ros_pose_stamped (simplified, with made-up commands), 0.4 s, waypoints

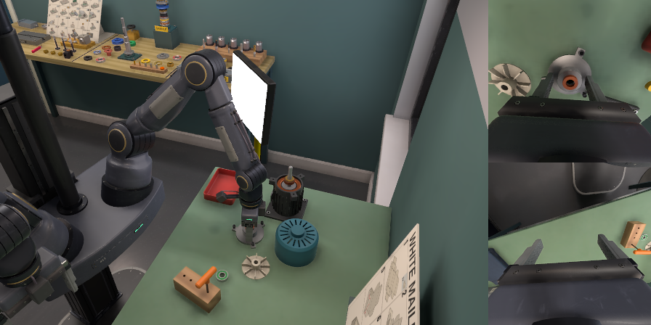R 318 -289 1082, 0 0 -100, 0 100 0, 110. L 444 265 845, -1 0 -100, -47 89 1, 62. Camera 841 -414 1751, -41 66 -63, 85 52 0
right_pose: {position: {x: 0.3179, y: -0.2893, z: 1.0815}, orientation: {x: 0.000, y: -1.000, z: 0.000, w: 0.001}}
right_gripper: {position: 0.1100}
left_pose: {position: {x: 0.4444, y: 0.2654, z: 0.8452}, orientation: {x: 0.240, y: -0.971, z: -0.003, w: 0.005}}
left_gripper: {position: 0.0625}

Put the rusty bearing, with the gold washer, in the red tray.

right_pose: {position: {x: 0.3177, y: -0.2892, z: 1.0817}, orientation: {x: 0.000, y: -1.000, z: 0.000, w: 0.001}}
left_pose: {position: {x: 0.4481, y: 0.2757, z: 0.9048}, orientation: {x: 0.239, y: -0.971, z: -0.003, w: 0.004}}
left_gripper: {position: 0.0483}
